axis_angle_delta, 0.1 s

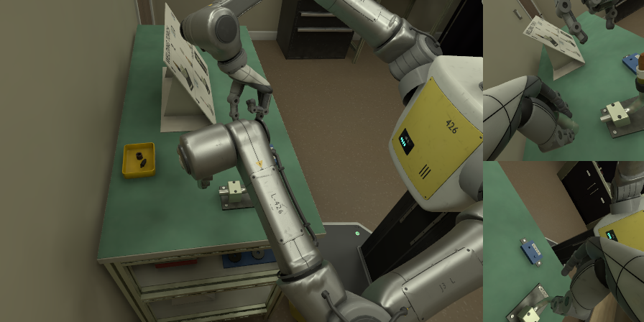R 559 -81 216, 7 31 -95, -92 -34 -17, 26, tips 14 21 134, 16 80 136, 7 47 80, -11 44 72. L 667 53 150, -2 -2 -100, -33 95 -1, 17, tips 16 -32 134, 26 -65 135, 7 -66 135, -11 -47 60. Base. Camera 638 488 688, -9 -67 -74, -100 5 8

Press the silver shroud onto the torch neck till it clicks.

right position: 1.9 -4.0 0.1; rotation: 0.68 -0.42 0.60 10.8; gripper: 2.6; thumb: 0.0 -0.1 0.0; index: 0.0 0.0 0.0; middle: 0.0 0.0 0.0; ring: 0.0 0.0 0.0
left position: -5.4 -2.1 3.2; rotation: -0.17 0.54 -0.82 1.3; gripper: 0.2; thumb: -0.1 -1.7 -0.5; index: -0.2 1.0 -0.4; middle: 0.0 0.6 -0.2; ring: 0.0 0.1 0.0
base: 0.0 0.0 0.0
